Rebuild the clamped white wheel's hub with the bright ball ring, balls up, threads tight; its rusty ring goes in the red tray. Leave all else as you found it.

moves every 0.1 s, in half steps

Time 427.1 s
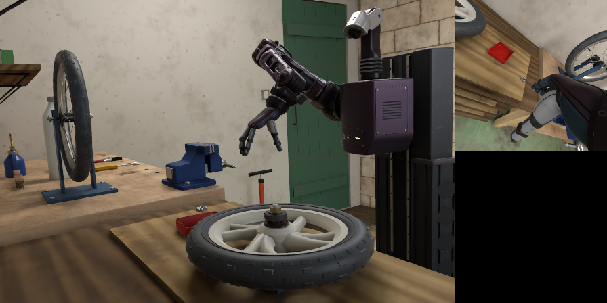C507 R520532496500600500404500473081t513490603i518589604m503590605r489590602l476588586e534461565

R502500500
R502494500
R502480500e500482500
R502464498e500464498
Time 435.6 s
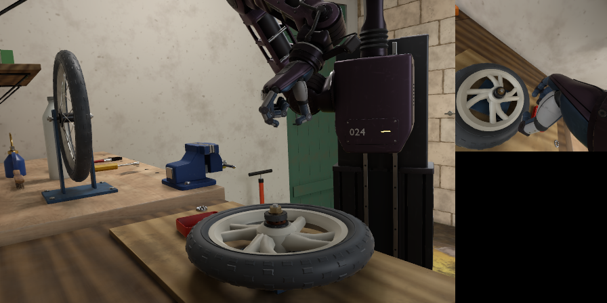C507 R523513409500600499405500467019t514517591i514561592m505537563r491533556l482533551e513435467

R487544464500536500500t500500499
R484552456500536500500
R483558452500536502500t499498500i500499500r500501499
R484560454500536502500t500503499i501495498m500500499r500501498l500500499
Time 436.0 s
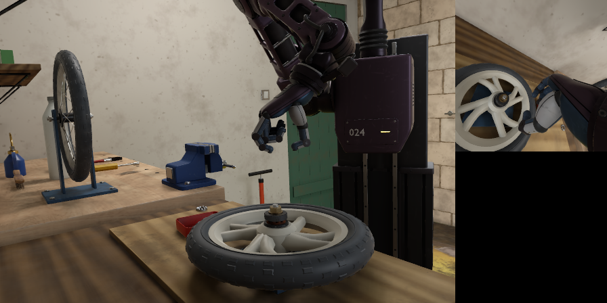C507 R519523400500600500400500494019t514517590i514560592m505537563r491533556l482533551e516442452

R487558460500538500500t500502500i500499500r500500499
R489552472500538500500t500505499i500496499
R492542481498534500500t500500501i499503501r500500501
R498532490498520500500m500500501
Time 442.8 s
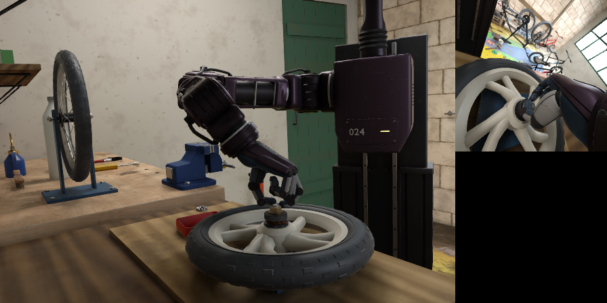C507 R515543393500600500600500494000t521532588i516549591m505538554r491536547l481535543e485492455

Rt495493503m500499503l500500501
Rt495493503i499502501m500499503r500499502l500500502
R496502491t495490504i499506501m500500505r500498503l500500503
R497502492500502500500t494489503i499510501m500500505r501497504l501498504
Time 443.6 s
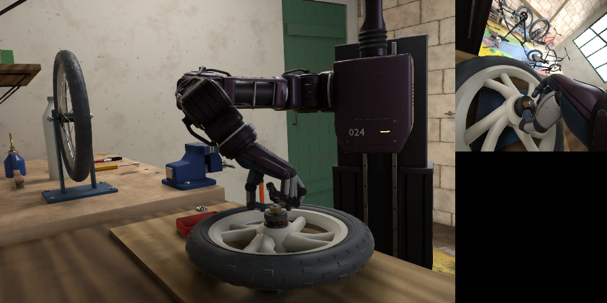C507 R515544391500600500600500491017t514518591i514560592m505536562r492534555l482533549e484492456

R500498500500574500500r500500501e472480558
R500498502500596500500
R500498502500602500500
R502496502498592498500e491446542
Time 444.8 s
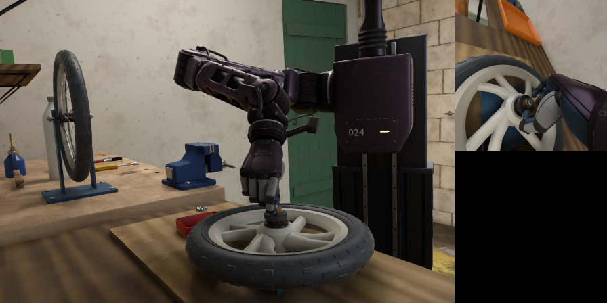C507 R514544392500600500466500406017t514518591i514560592m505536562r492534556l482533550e481479467

R504498501500604500500e546470427
R504500501500604502500e568440416
R504500501500602502500e590422414
R502498502502602502500e605422420
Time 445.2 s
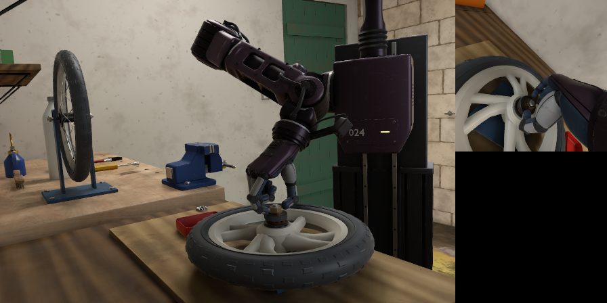C507 R514544392501600499411500454017t514518591i514560592m505536562r492534556l482533550e494469450

R501496504502604502500e609438429
R500496502502604502500e592470438
R502496502500602502500e574494448
R504498501500574502500e550502464
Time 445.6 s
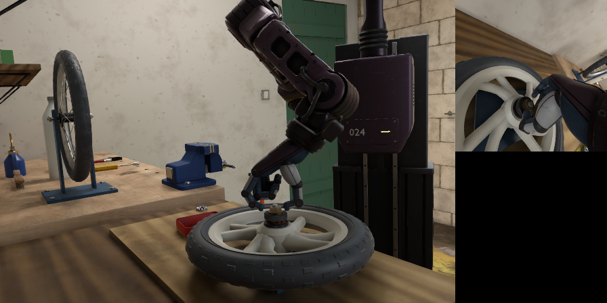C507 R514544392500600499403500526017t514518591i514560592m505536562r492534556l482533550e513461438

R506498499500532500500
hold
hold
hold
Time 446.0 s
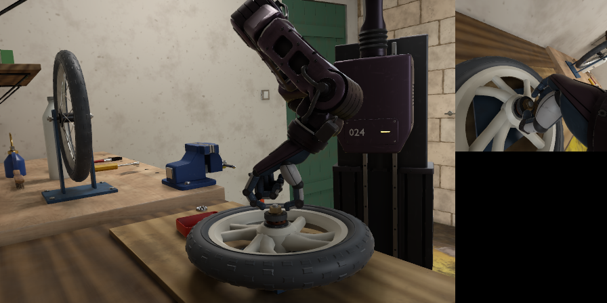C507 R514544392500600500405500532017t514518591i514560592m505536562r492534556l482533550e516461436

hold
R502500502500484500500t501505500i501495500
R502500502500468500500
R502498502500460500500i500495500
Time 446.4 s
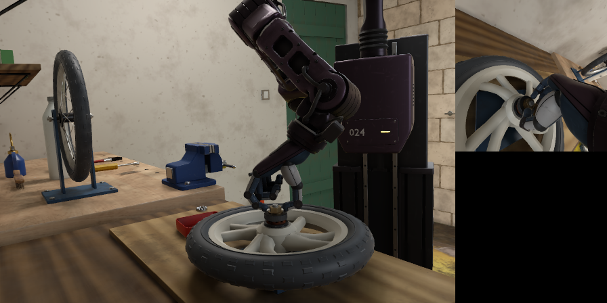C507 R514544392500600500402500518011t515522591i515556592m505536562r492534556l482533550e515460437

R502498502500462502500t500502500i500495500
R502498500500476502500i501495500
R502500500500490500500t500502500i501495500
R502500500500496500500t500503500i500499500
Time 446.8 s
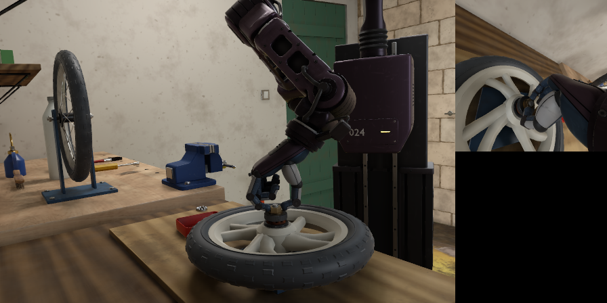C507 R514544392500600500400500502007t514524591i515552592m505536562r492534556l482533550e513459439

R504498501500494500500t500504500
R504498501500478500500t501509495i502489494m500500499r500500499l500500499e497490509
R502500502500462500500t502519489i504480486m500500497r500500497l500500498e481494518
R500500500500456500500t504525482i507474478e464504525
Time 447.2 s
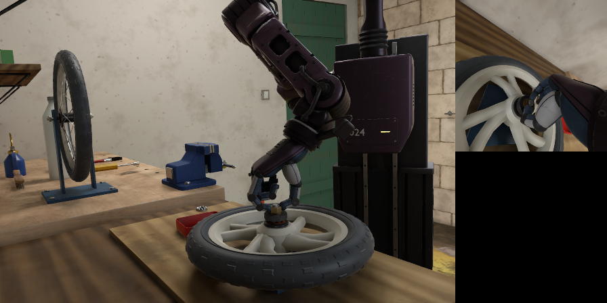C507 R514544392500600500401500483005t516526590i515551592m505536560r492534554l482533548e511458441

R502498500500454500500m500500497l501500498
R502498498500454500500t502526482i507474478m500500497r500500498l501501498
R502500498500452500500r500500498e465506529
R502500498500452500500m500500497r500500498l500500498e449522534
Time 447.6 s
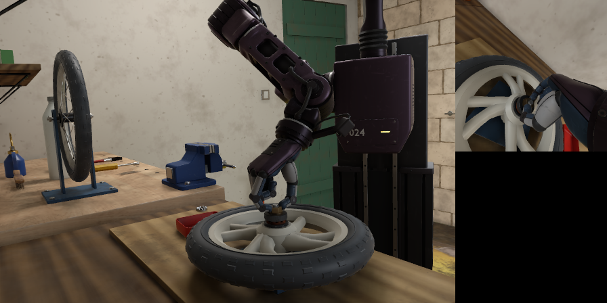C507 R514544393500600500413500451004t517527591i515552592m505536557r492534551l482534546e504458447

R502500498500454500500e444532537
R502500498500454500500t501525482i507473477m500500497r500500498l500500498e450530536
R502500498500452500500e450534540
R504500497500452500500e451540542
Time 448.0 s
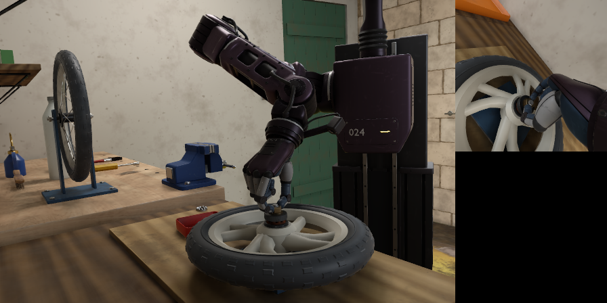C507 R514544392500600500435500424004t516527591i515552592m505536554r492534549l482534544e493465454

R502500498500454500500t501524483i507474478m500501499r500501498l500501499e455544541
R502500498500454500500e460538540
R504500497498458500500
R504500497498474500500t501523484i506474479m500501499r500501499l500501499
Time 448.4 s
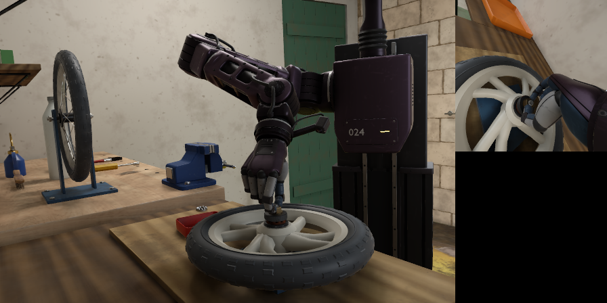C507 R514544392500600500462500408005t516527591i515552592m505537553r492535548l482535543e485472462

hold
Ri506475479
R502500500500500500500t501522484r499501499
hold
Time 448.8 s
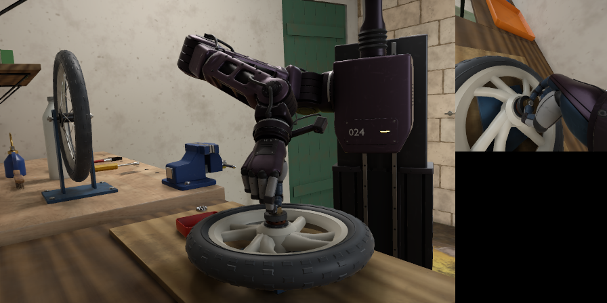C507 R514544392500600500464499407005t515527591i515552592m505538552r491536547l482536543e484473463

hold
R504500499502458500500t500515490i504481488e482518526
R504500499502418500500t500507497i501492496
R504502501500414500500t501501500i500499500
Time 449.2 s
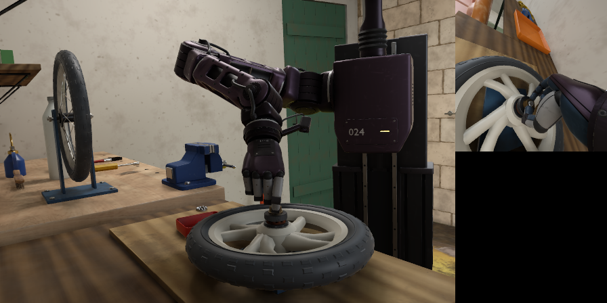C507 R514544392500600500500500400006t515526591i515551592m505538552r491536547l482536542e482475468

R504502501500424500500
R504500499500430500500i500499500
R502500498500430500500t500505498i501495497m500498510r501498508l501497507
R502500500500430500500t500510496i502491495m500498508r501498506l501498506
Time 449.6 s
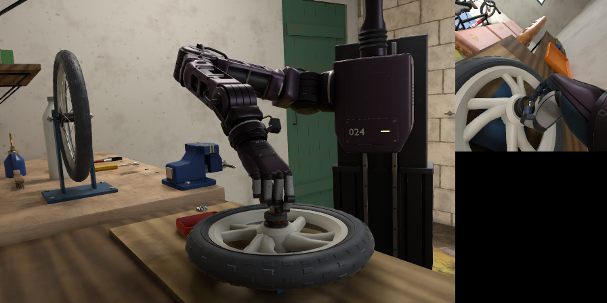C507 R514544392500600501549501413006t515526591i515552592m505536557r492534551l482533546e480477470

R502500500500426500500t501514494i503487493m500500503r500499503l500499502
R504500499500414500500t501514493m500500497r500500498l500500498e502554469
R504498499500404500500m500500497l500500498
R506498501500396500500i499487493m500500497r500500498l501501498
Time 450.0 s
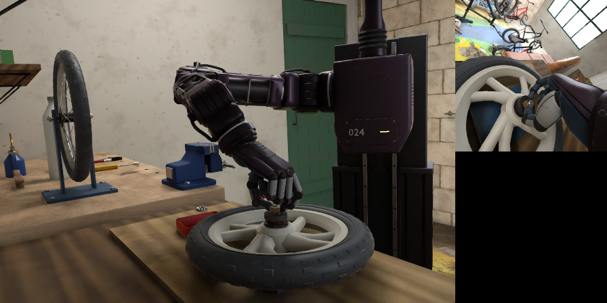C507 R514544391500600500587501451004t514527591i519551593m505536557r492534551l482533546e481488464

R506500501500404500500r500500498e533524435
R506500501500442500500m500500498l500501498
R506500499500478500500
Rm500501498r500501499
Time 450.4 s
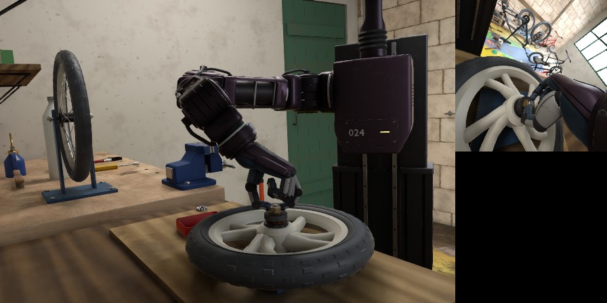C507 R515544391501600500600499495005t515526591i515551593m505537554r492534549l482534544e485492455

hold
Rt501510496i502491495m500500499
R504500499500502502500t500503499i500497499m500499501r500499500
R504500499500512502500t500499500i500501500
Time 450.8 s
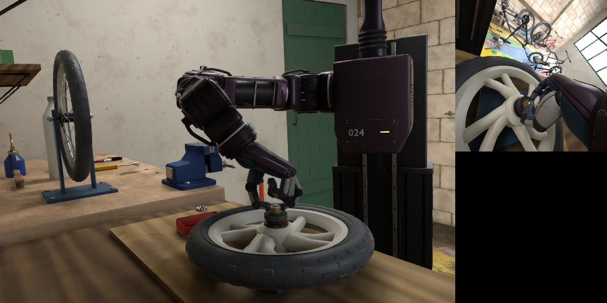C507 R515544391501600500600499493006t516526591i515551593m505537554r492534548l482534544e485492455

R502500500500552502500t499496500i499504500
R500500500500590502500t499495500i499507500m500500501r500500501e469474563
R501498504500608502500t499494500i499507499m500500504r500500503l500499503
R501498504500606500500t500498500i500504499m500500505r500499503
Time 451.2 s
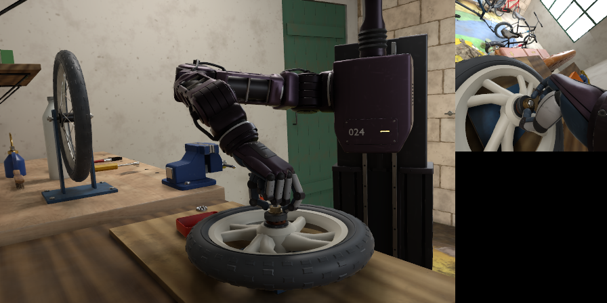C507 R514544391499600501576501435015t515520591i514558592m505536556r492534550l482534545e480487465

R502498502500590500500i500501499m500500505r500500505e498438535
R502498502498572500500t500501500m500500504l501499503
R502498502500568500500m500500503e513442506
R505500503500568500500r500500502e505478503
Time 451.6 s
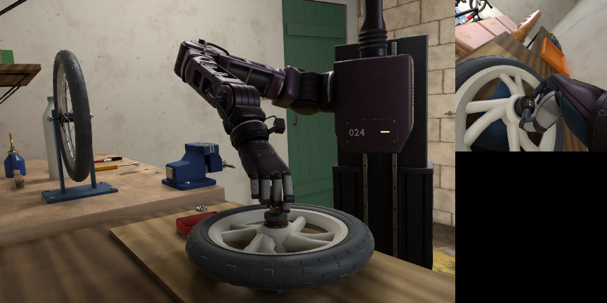C507 R514544392499600501536501407015t515520591i514559591m505536561r492534554l482533548e481474469

R503500504500572500500l500500501e494520501
R500498500498578500500m500500501l500500501
R500498498498590500500l500500501
R504498499500602500500l500500501
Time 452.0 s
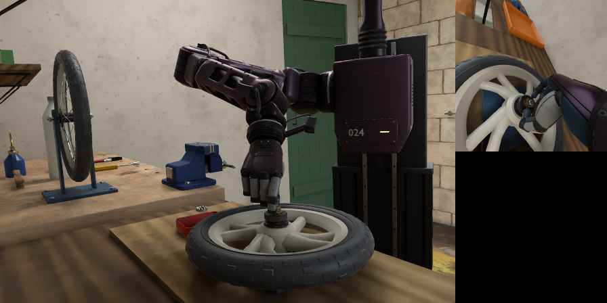C507 R514544392500600501471501404015t515520591i514559591m505536562r492534555l482533549e481477467

R504498499500610500500e542480427
R504498501500614502500e567448413
R502500502500612502500e593426408
R502498502502612502500e609424415
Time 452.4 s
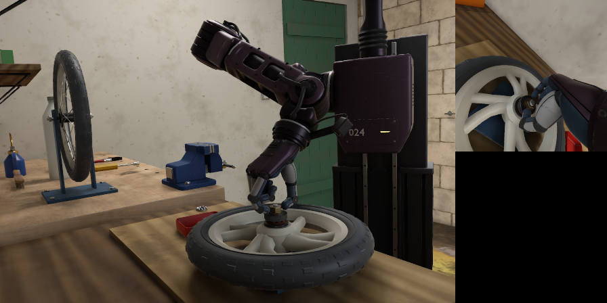C507 R514544392501600500410501456015t515520591i514559591m505536563r492534555l482533550e494469450

R503496504503612504500e616438424
R502496502501612504500e602468435
R504496501500582502500e565490458
R504498501502536500500
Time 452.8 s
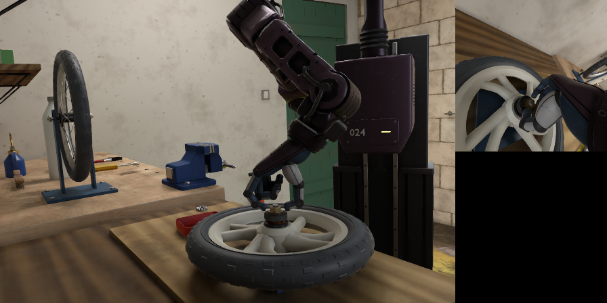C507 R515544392500600500402500520015t515520591i514559591m505536563r492534555l482533550e513461438

hold
R502498502500500500500
hold
Rt500502499i500498500
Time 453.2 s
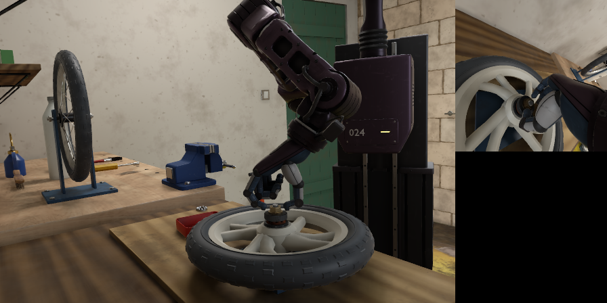C507 R515544392500600500402500521014t515520591i514559591m505536563r492534555l482533550e514461437

R502500500500498500500t500505499i501495500
Rt500505500
R502500502500498500500i501495500
R502498502500496500500i500495500
